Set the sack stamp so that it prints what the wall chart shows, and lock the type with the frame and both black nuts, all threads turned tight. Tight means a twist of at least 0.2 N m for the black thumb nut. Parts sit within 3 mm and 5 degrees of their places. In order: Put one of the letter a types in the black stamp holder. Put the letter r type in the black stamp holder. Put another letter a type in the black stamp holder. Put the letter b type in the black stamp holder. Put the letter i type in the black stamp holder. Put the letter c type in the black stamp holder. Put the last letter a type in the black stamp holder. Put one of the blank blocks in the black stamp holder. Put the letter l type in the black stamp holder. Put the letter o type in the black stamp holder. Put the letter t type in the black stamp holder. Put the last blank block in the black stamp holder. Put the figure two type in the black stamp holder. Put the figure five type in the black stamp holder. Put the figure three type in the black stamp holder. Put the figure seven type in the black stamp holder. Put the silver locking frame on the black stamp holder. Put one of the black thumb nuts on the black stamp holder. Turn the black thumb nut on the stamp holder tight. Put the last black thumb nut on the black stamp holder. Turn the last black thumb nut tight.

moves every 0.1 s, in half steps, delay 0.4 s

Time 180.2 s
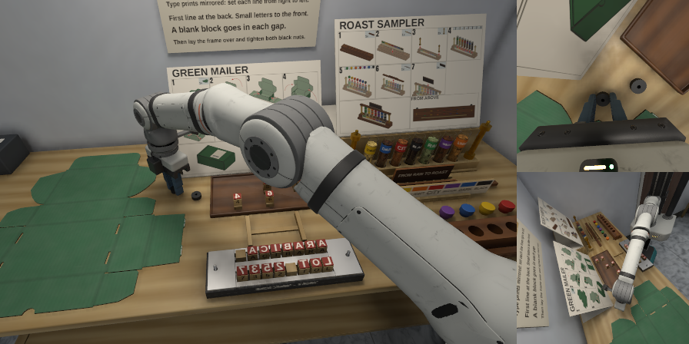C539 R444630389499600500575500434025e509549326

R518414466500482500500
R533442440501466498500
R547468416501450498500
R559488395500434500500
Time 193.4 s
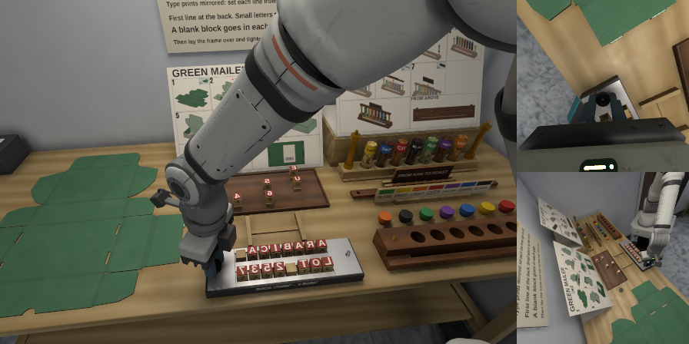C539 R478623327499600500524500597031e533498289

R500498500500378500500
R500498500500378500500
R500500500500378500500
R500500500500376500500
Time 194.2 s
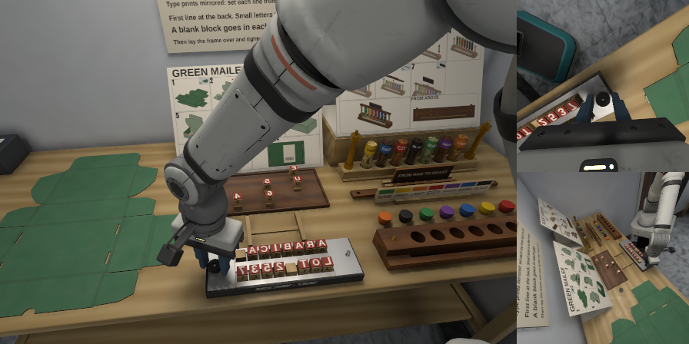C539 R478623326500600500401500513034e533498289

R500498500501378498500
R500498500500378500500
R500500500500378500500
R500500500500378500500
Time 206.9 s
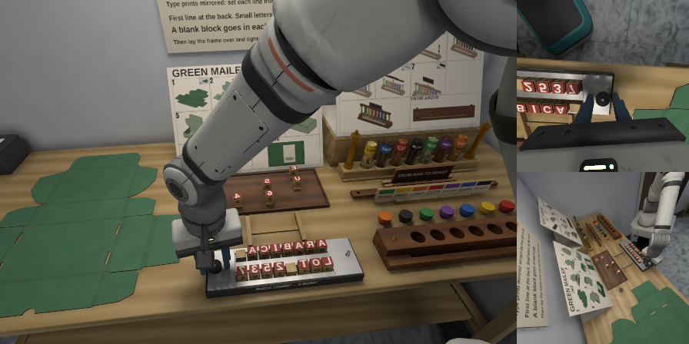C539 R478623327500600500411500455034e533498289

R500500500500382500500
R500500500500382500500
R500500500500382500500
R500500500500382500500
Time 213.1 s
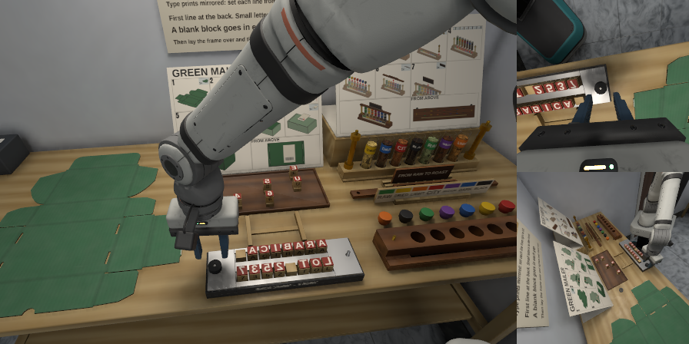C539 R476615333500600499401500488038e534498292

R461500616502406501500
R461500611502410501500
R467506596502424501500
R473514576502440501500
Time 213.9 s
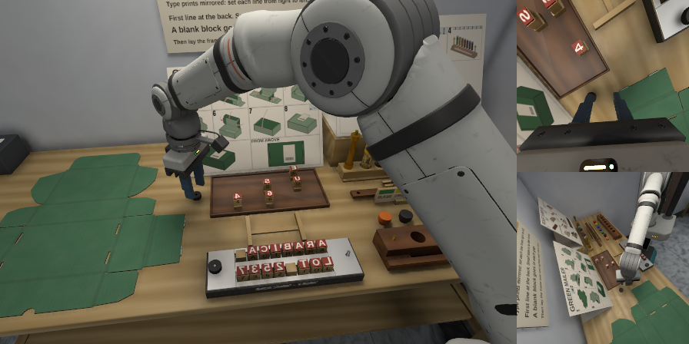C539 R460617378500600499477499403038e521523317

R501510498
R501504498
hold
hold
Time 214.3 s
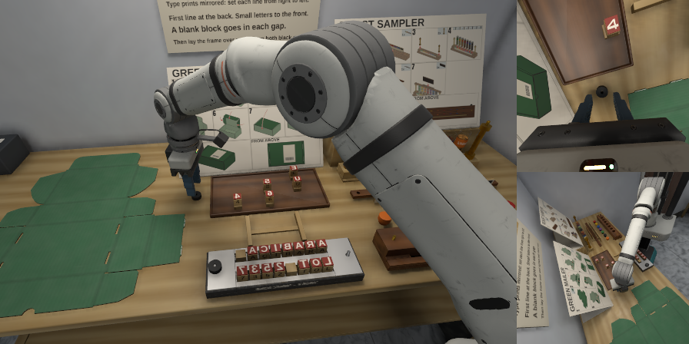C539 R459623383499600500490500400038e519528320

hold
R499514502
R501528503498502499500
R501532503
R500522500
R501510498
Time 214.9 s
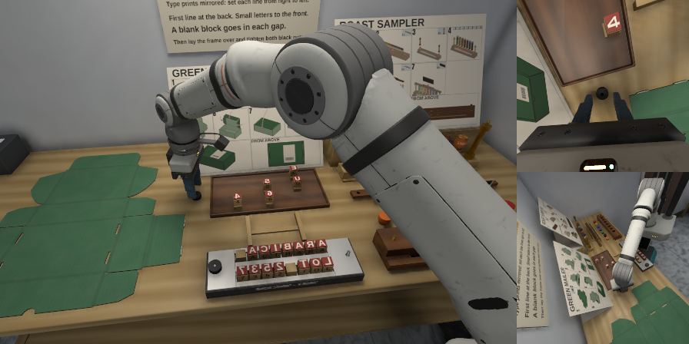C539 R459624383499600500490500400038e518529321

hold
hold
R500498500500500500462
hold
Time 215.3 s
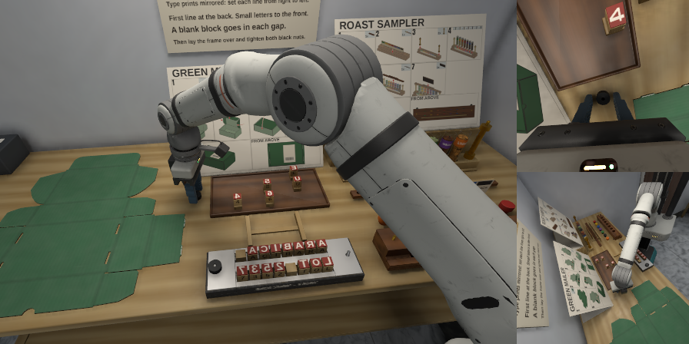C539 R459630383500600499489499401038e517531322

R500500500
hold
hold
hold
hold
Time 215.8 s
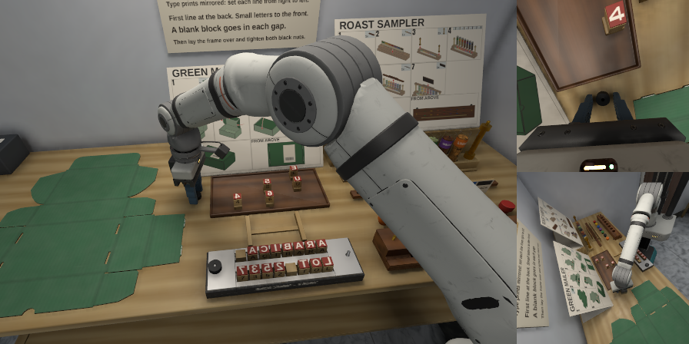C539 R459630383500600499489499401028e517531322

hold
R500486500
R500466500
R500436500
R504416498500498500500
R516408491500492500500
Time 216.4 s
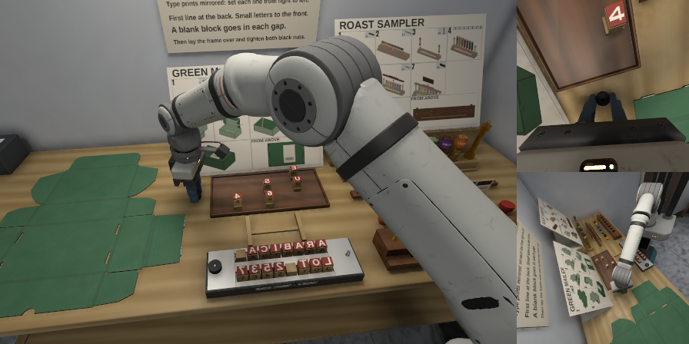C539 R459629383500600499489499401024e517531322

R531416482500486500500
R558440467500472500500
R583468452500458500500
R603488439501444498500
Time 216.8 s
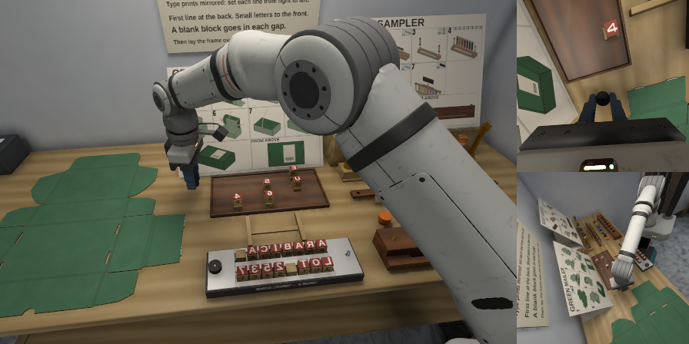C539 R460614383500600500492500400024e521524318

R611496435501432498500
R615498433498426499500
R615500433498422499500
R615500433501422498500
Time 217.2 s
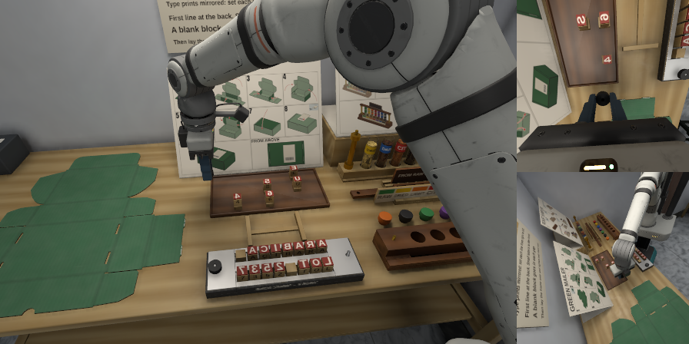C539 R476605373499600500520501402024e533508309

R615500433501422498500
R617500434499422497500
R614500434498422499500
R614500434498424499500
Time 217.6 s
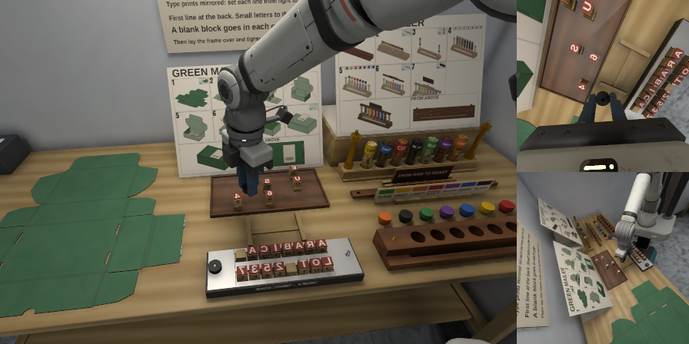C539 R500605359499600501569501428024e548494297

R614500434501430498500
R602500441501440498500
R587500450499452497500
R559506465498468499500
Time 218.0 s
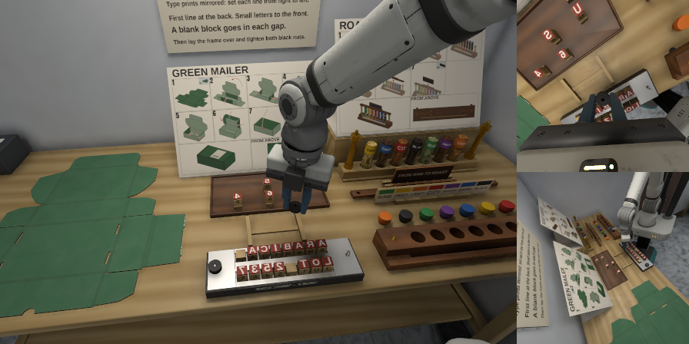C539 R524605346499600500597501475024e562487284

R535512480498482499500
R514518493
R506518499
R502510501
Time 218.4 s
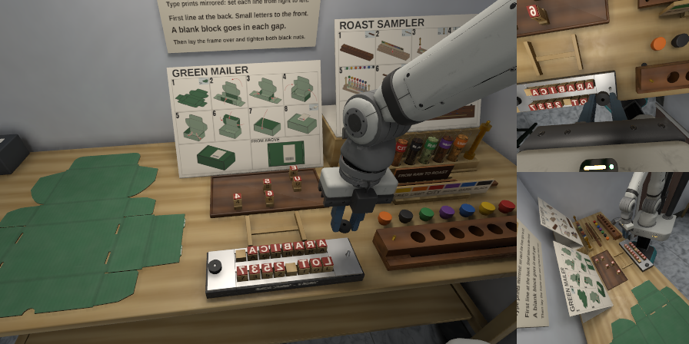C539 R542606335499600501599501511024e572483272

hold
hold
hold
hold
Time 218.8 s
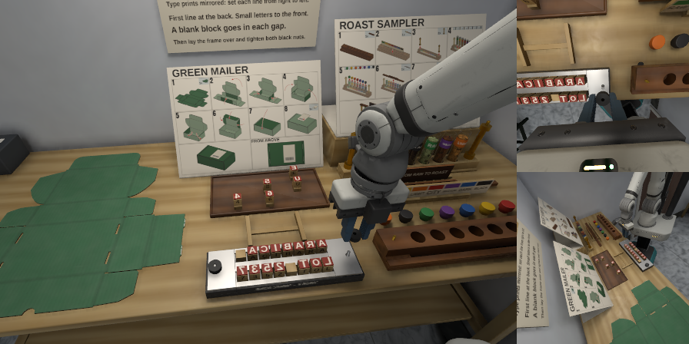C539 R544609334500600500599500514024e571484273

R498514499
R498528499
R500540500
R500540500
R500532500
R500522500
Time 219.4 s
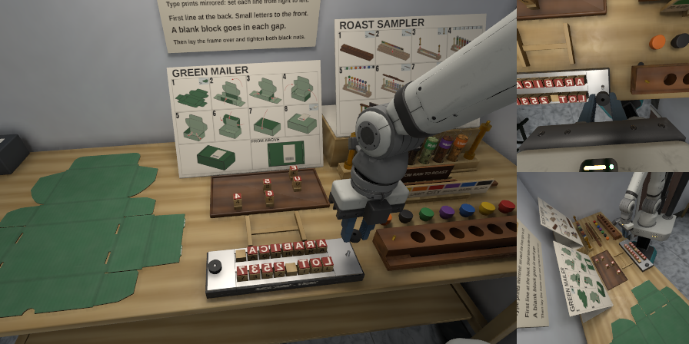C539 R544611334500600500599500513024e570484275

R500514500
R500510500
hold
hold
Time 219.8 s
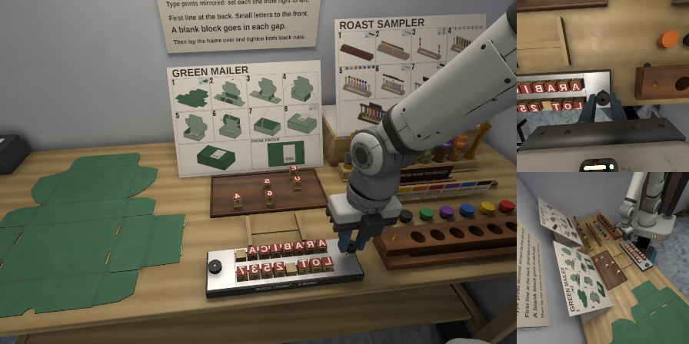C539 R544618334500600500599500513024e567485281

R500500500
hold
hold
R500504500
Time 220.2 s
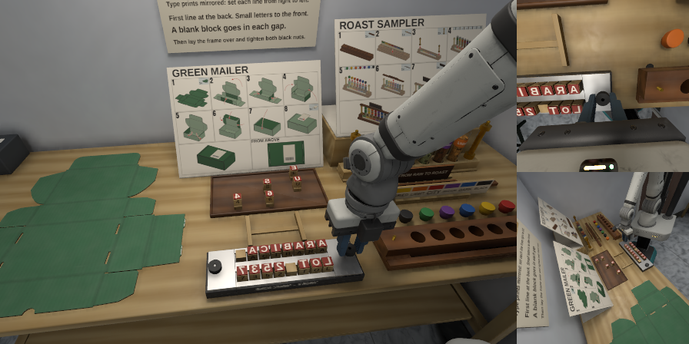C539 R544620334500600500599500513024e567486283

R500508500
R500508500
R500506500502504501500
R500504500502528501500
R498504499500558500500
R498504499500590500500
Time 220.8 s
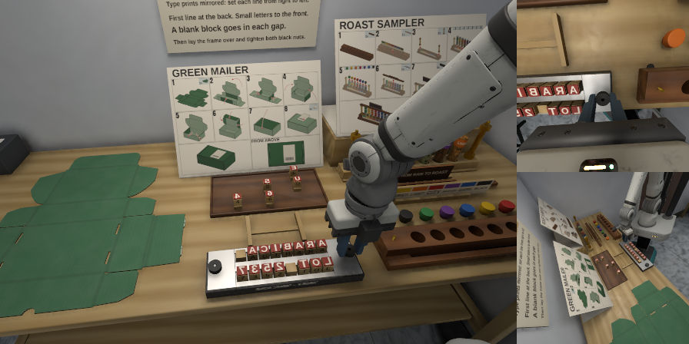C539 R544621334500600500599500513024e566486284

R498504499500610500500
R498504499500620500500
R498504499500622500500
R500504500500622500500
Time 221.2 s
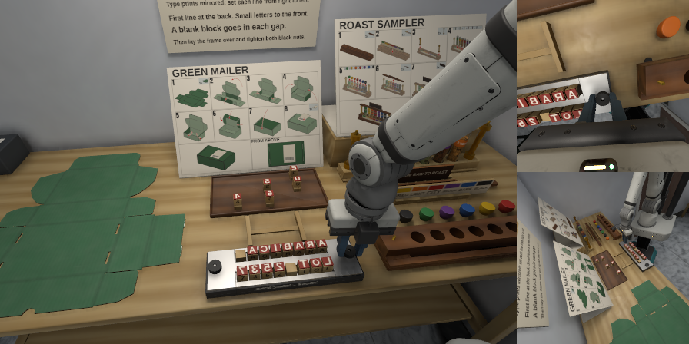C539 R544622334500600501599500485024e566486284

R500504500500622500500
R500504500500622500500
R500504500500622500500
R500504500500622500500
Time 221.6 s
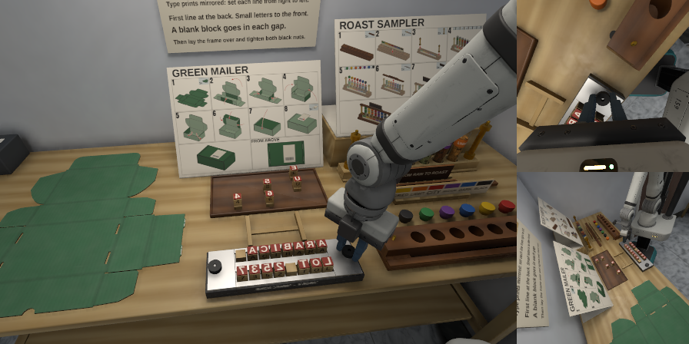C539 R544622334501600501554500416024e566486284

R500504500500622500500
R500504500500622500500
R500504500500622500500
R500504500500622500500
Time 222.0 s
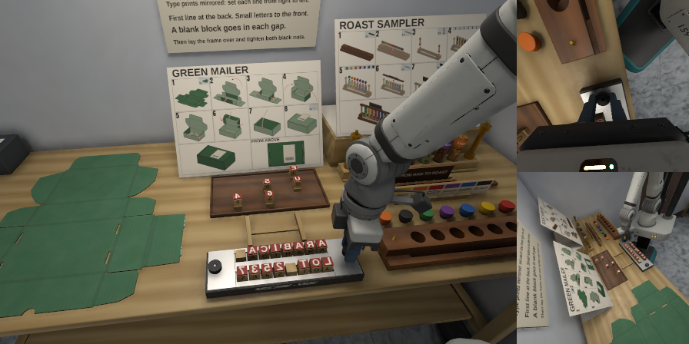C539 R544622334501600500469500405024e566486285

R500504500500622500500
R500504500500622500500
R500504500500622500500
R500504500500624500500
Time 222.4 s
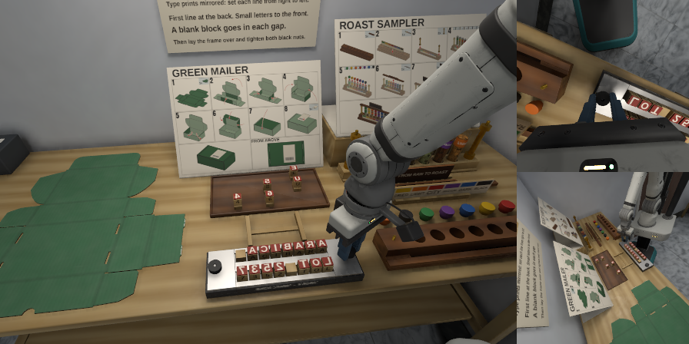C539 R544622334501600499407500462024e566486285

R500504500501624498500
R500504500501622498500
R498504499500622500500
R498504499500622500500
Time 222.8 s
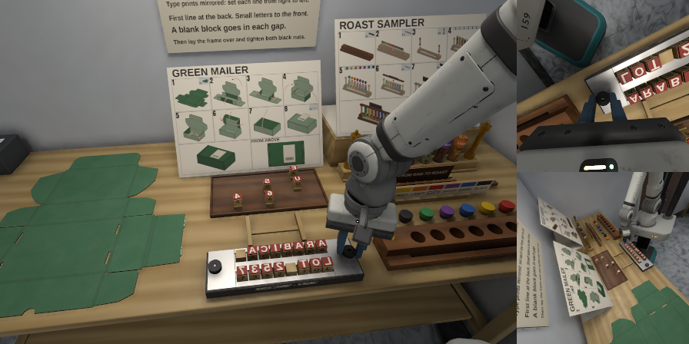C539 R544622334500600499412500547024e566486285

R498504499500622500500
R498504499500622500500
R498504499500618500500
R498504499500602500500
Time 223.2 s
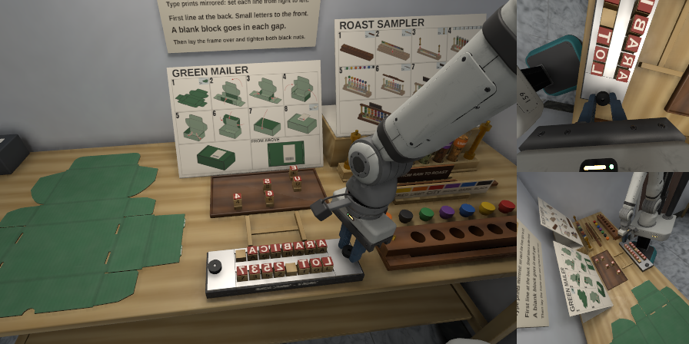C539 R544622334499600500481500598024e566486285

R498504499500576500510
R498504499500518500500
R500504500500458500500
R500502500500412500500
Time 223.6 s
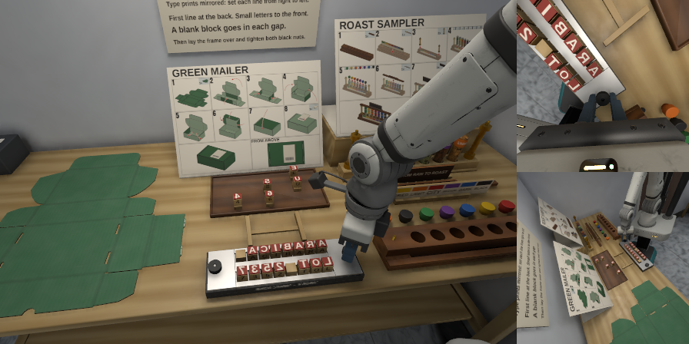C539 R544622334500600500561500579024e566486284

R500498500500390500500
R500498500500380500500
R499500502499378502500
R500500500499378502500
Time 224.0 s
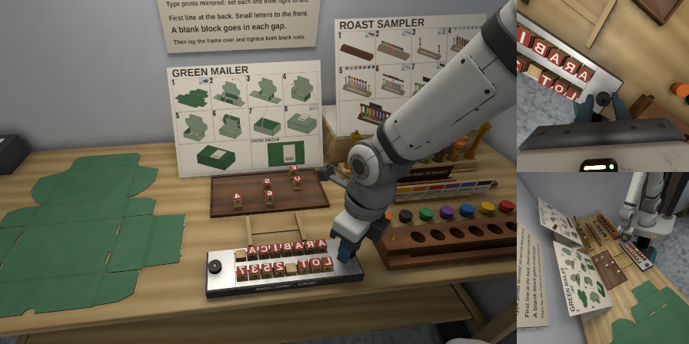C539 R544622334500600500560500580034e566486285

R500500500500378500500
R500500500500378500500
R500500500500378500500
R500500500500378500500
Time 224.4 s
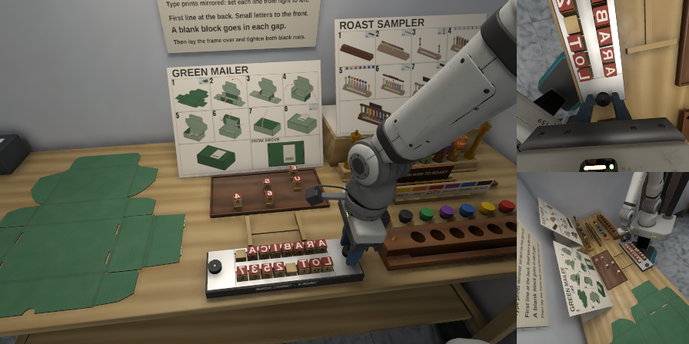C539 R544622334499600499478500598034e566486285

R500498500500376500500
R500500500500378500500
R500500500500378500500
R500500500500378500500
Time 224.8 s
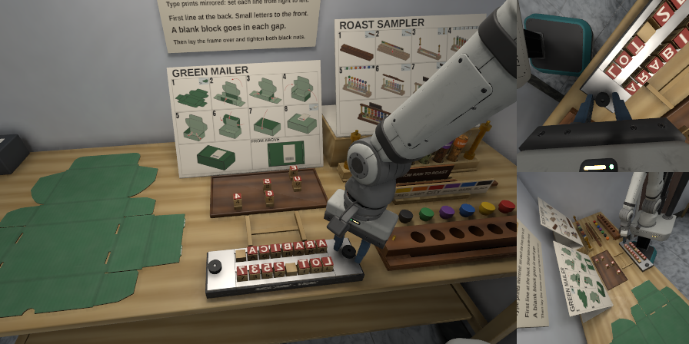C539 R544622334500600499411500545034e566487285

R500500500500378500500
R500500500500378500500
R500500500500378500500
R500500500500378500500
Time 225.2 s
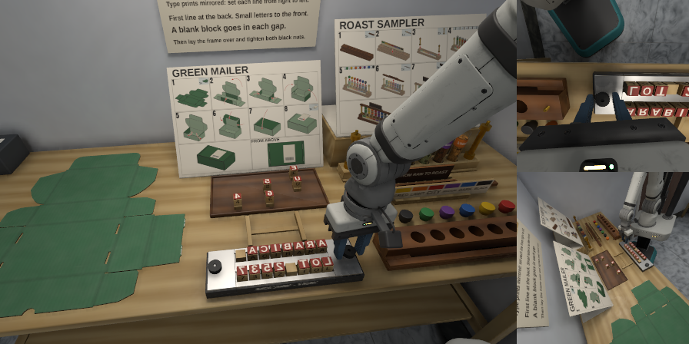C539 R544622334500600500409500459034e566486285

R500500500500378500500
R500500500500376500500
R500498500500376500500
R500498500500378500500
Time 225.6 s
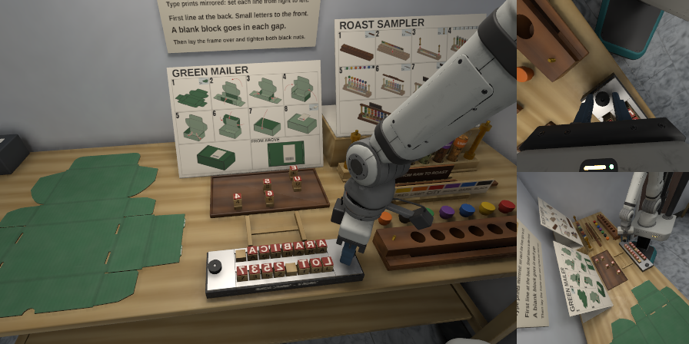C539 R544622334500600500474500403034e566486285

R500500500500378500500
R500500500500378500500
R500500500500382500466
R500500500500398500500
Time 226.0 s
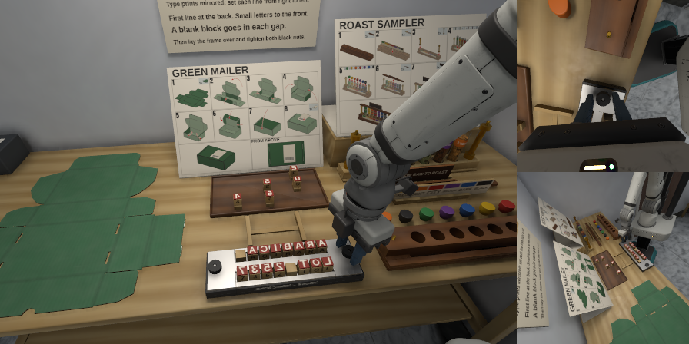C539 R544622334500600500559500420034e566486285

R500500500500420500500
R500500500500454500500
hold
hold
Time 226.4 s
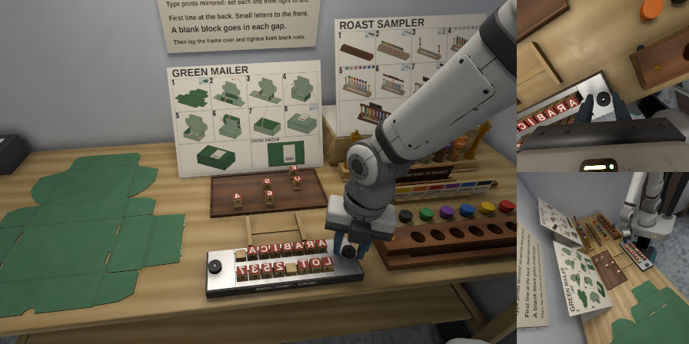C539 R544622334500600500600500493031e566486285

hold
hold
hold
R499500502502530501500
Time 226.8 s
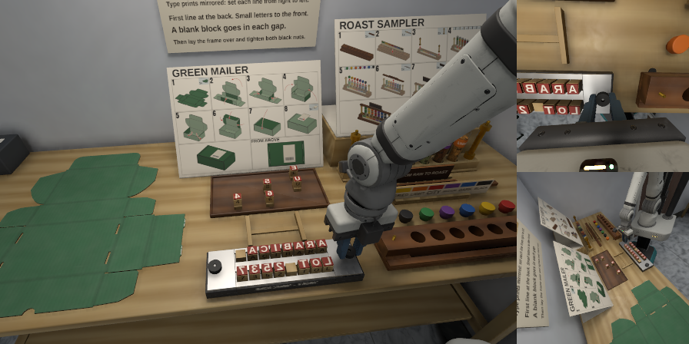C539 R544622334500600500598500521023e566486285

R499500502502564501500
R499500502500594500500
R499500502500612500500
R499500502502620501500
R500500500502622501500
R500500500500624500500
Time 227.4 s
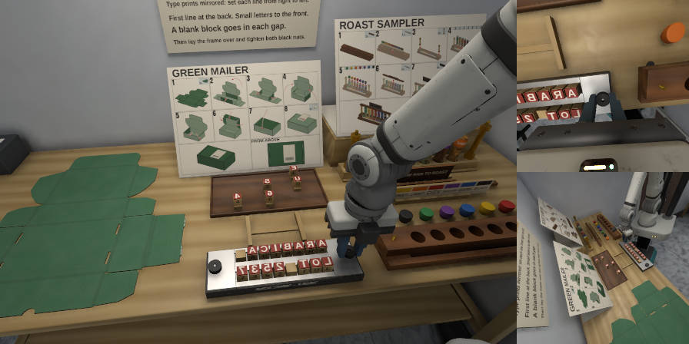C539 R544622334500600501600500492023e566486285

R500500500500624500500
R500500500501622498500
R500500500501622498500
R500500500500622500500
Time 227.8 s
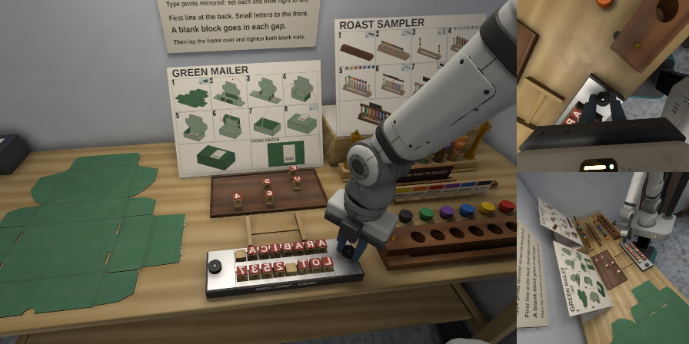C539 R544622334500600500558500419023e566486285

R500500500500622500500
R500500500500622500500
R500500500500622500500
R500500500500622500500
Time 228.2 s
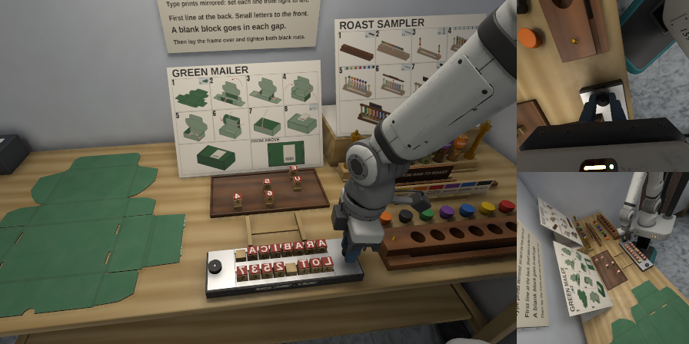C539 R544622334501600500473500404023e566487285

R498500499500624500500
R498500499501624498500
R498500499500622500500
R498500499500622500500
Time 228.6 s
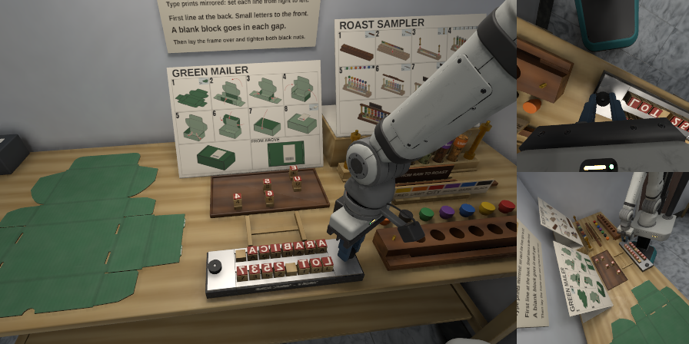C539 R544622334500600499409500459023e566487285

R498500499500622500500
R498500499500622500500
R498500499500622500500
R498500499500622500500
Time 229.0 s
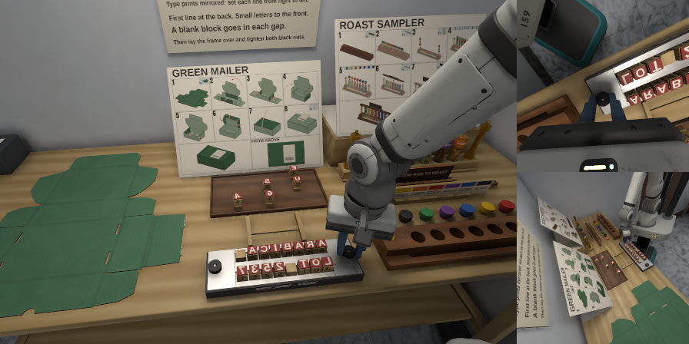C539 R544622334500600499411500546023e566487285

R498500499500622500500
R498500499500622500500
R497500501500620500500
R497500501500604500500
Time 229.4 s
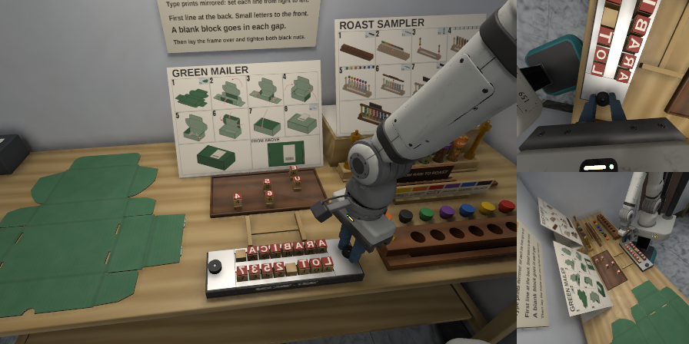C539 R544622334499600500479500598023e566486285

R497500501500576500511
R497500501500516500500
R497500501500456500500
R500500500500412500500
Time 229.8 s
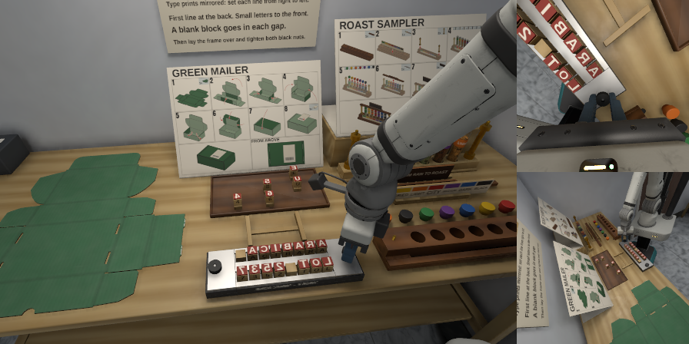C539 R544622334499600500561500579023e566486285

R501500498500388500500
R501500498500380500500
R500500500500378500500
R500500500500378500500
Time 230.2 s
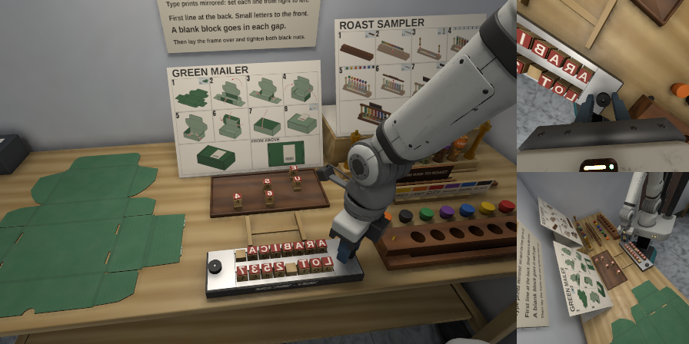C539 R544622334499600500560500580034e566486285

R500498500500378500500
R500498500498378499500
R500500500498376499500
R500500500500376500500
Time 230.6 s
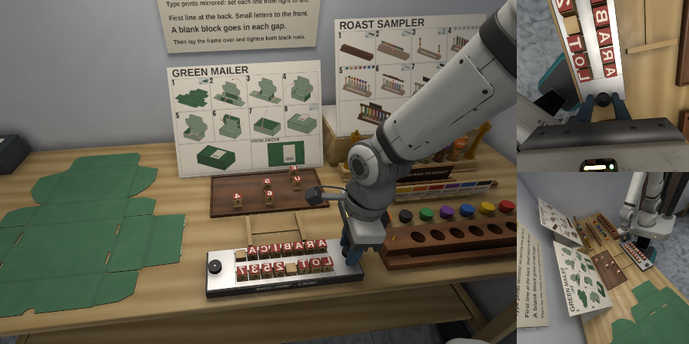C539 R544622334499600500478500598034e566487285

R500500500500378500500
R502500501500378500500
R500500500500378500500
R500500500500378500500
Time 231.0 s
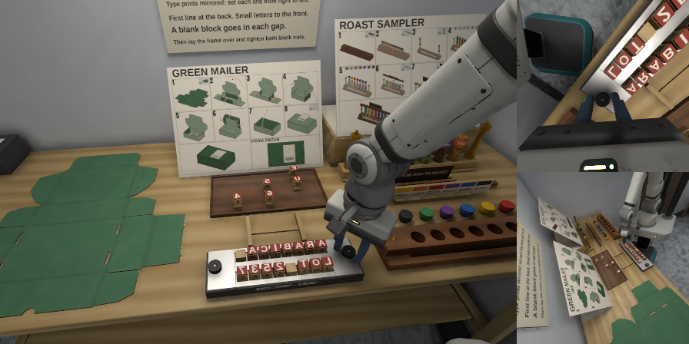C539 R544622334500600499410501544034e566487285

R501498498500378500500
R500500500498378499500
R500500500498378499500
R500500500500378500500
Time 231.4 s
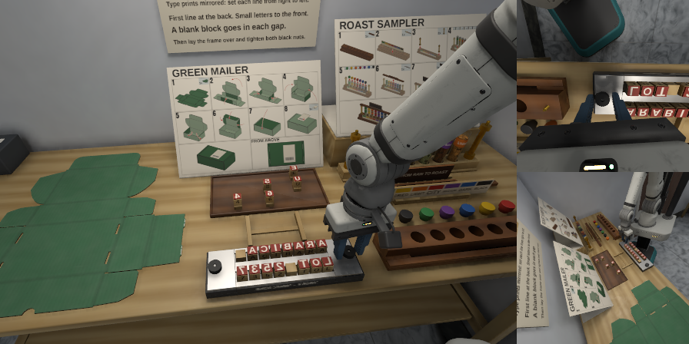C539 R544622334500600500409500458034e566487285

R502500501500378500500
R500500500500378500500
R500500500500378500500
R500498500500378500500
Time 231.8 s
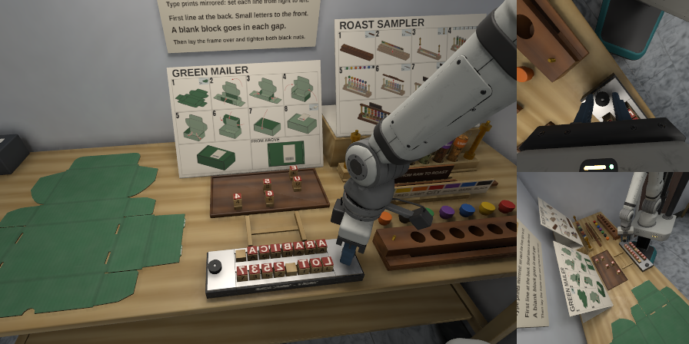C539 R544622334501600500475500403034e566487285

R500498500500378500500
R500500500500376500500
R500500500500380500466
R500500500500398500500
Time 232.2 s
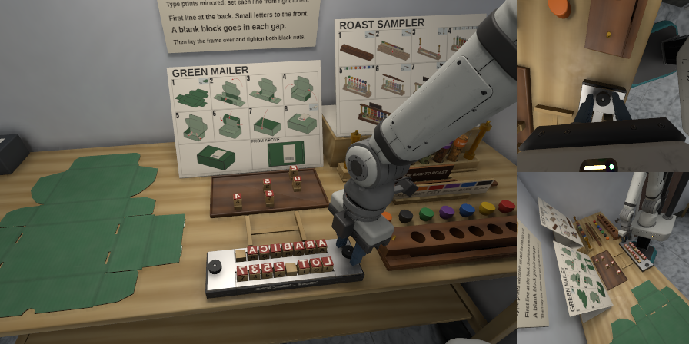C539 R544622334501600501559500419034e566486285

R500500500500420500500
R500500500500454500500
hold
hold
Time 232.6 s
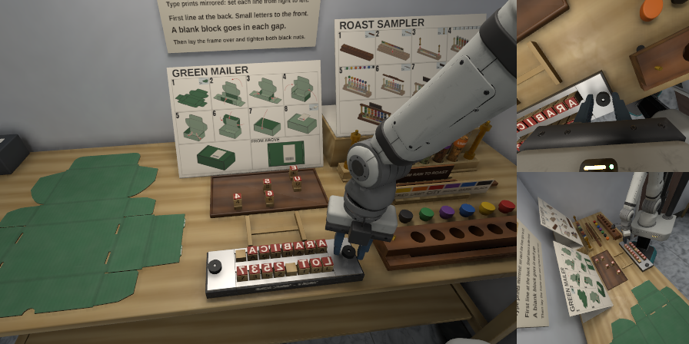C539 R544622334500600501600500493030e566486285

hold
hold
hold
R500500500500530500500
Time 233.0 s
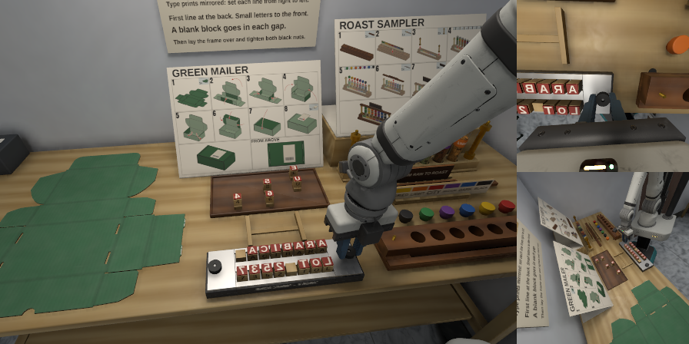C539 R544622334500600501598500521024e566486285

R500500500500562500500
R500500500500592500500
R500500500500610500500
R500500500500620500500
R500500500500622500500
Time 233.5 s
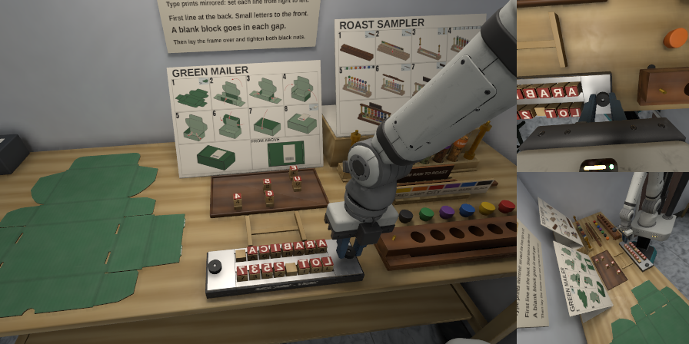C539 R544622334500600501600500500023e566486285

R500500500500622500500
R500500500500622500500
R500500500500622500500
R500500500500624500500
